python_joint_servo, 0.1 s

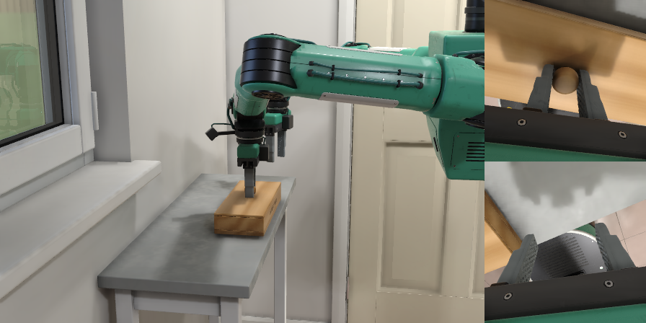R joints 90 52 -94 113 -92 86 -104, 534 -241 101, 0 1 -100, -26 -97 -1, 66. L joints 99 16 -111 95 97 -71 80, 562 1 66, 0 0 -100, 6 -100 0, 27. Torso joints 559. Base. Camera 296 1447 484, 19 -96 -23, -98 -19 -1
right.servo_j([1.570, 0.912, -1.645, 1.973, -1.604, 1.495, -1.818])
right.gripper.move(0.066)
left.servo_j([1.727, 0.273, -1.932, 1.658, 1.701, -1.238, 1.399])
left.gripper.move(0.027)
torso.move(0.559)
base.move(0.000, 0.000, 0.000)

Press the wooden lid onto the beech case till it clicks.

right.servo_j([1.569, 0.911, -1.645, 1.972, -1.605, 1.494, -1.818])
left.servo_j([1.727, 0.273, -1.931, 1.654, 1.703, -1.241, 1.396])
left.gripper.move(0.038)
